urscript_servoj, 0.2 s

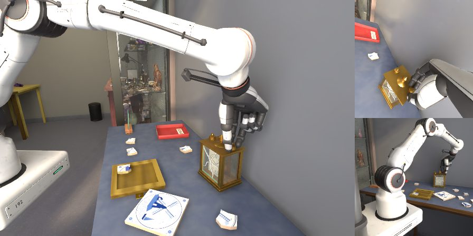R joints 4 39 69 19 68 -93, 773 80 159, -2 1 -100, 58 81 0, 20, tips 22 45 177, 34 86 178, 9 88 178, -14 61 79, -31 60 72. Torso joints 508. Base. Camera 627 -439 398, -4 95 -30, 100 4 -1
servoj([0.0648, 0.6790, 1.2000, 0.3326, 1.1795, -1.6172])
rq_move(217)
set_thumb([0.022, 0.045, 0.177])
set_index([0.034, 0.086, 0.178])
set_middle([0.009, 0.088, 0.178])
set_ring([-0.014, 0.061, 0.079])
set_little([-0.031, 0.060, 0.072])
set_torso([0.508])
set_base([0.000, 0.000, 0.0000])

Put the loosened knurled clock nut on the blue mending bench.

servoj([0.0340, 0.5744, 1.3681, 0.3620, 0.9085, -1.2916])
rq_move(212)
set_thumb([0.022, 0.044, 0.177])
set_index([0.034, 0.089, 0.178])
set_middle([0.009, 0.089, 0.178])
set_ring([-0.014, 0.059, 0.084])
set_little([-0.030, 0.058, 0.077])
set_base([0.000, 0.000, -0.0002])
